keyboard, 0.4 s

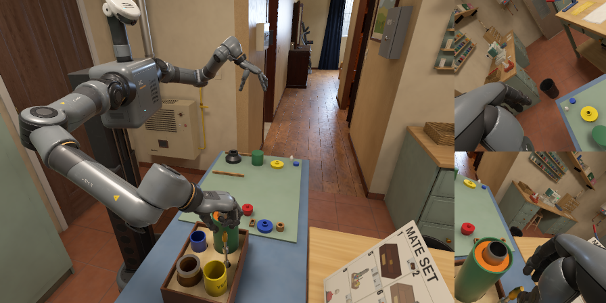R -28 457 475, 13 99 6, 91 -14 39, 24, tips 17 26 123, 25 67 124, 6 67 125, -13 40 66. L 115 287 1219, 0 100 0, -99 0 11, 96, tips 17 13 122, 29 -106 123, 6 -107 125, -18 -107 121. Base. Camera 663, -2 46 89, 100 4 0

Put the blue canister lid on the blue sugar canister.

R> r22 z2 thumb 0 -2 0 index 0 2 0 middle 0 2 0
